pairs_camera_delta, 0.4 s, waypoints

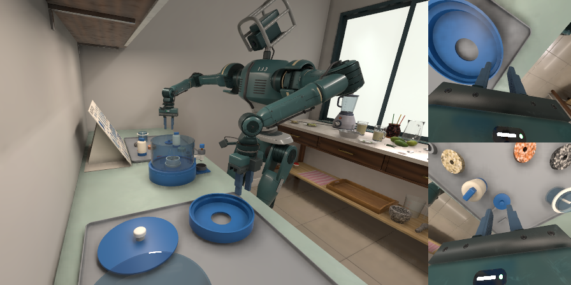R -283 -95 1293, -5 96 28, -100 -4 -4, 30. L 92 147 658, -6 96 28, 74 -15 65, 36. Base. Camera 407, 6 -96 -28

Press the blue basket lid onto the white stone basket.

R: position x=-7 y=+43 z=+32 rotation rx=+0.0 ry=-0.5 rz=-0.1 | L: position x=+0 y=+0 z=+0 | base forward=+0 left=+0 turn_left=+0.0
